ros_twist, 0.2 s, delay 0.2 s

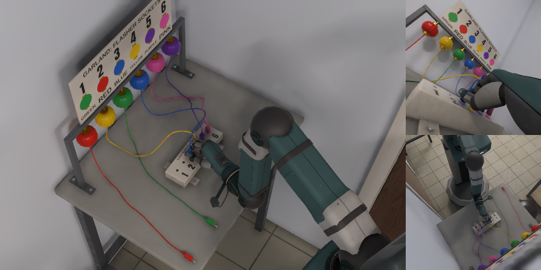R 638 -64 42, 80 -3 -60, 59 -20 78, 0, tips 44 49 116, 20 51 121, 6 34 76. Camera -24 614 1501, 39 -42 -82, -72 -69 1

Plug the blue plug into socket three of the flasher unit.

twist: {linear: {x: 0.000, y: 0.001, z: 0.000}, angular: {x: 0.00, y: 0.00, z: 0.00}}
gripper: {position: 0.000}
thumb: {thumb_x: 0.009, thumb_y: -0.007, thumb_z: 0.001}
index: {index_x: 0.000, index_y: 0.000, index_z: 0.000}
middle: {middle_x: 0.000, middle_y: 0.000, middle_z: 0.000}
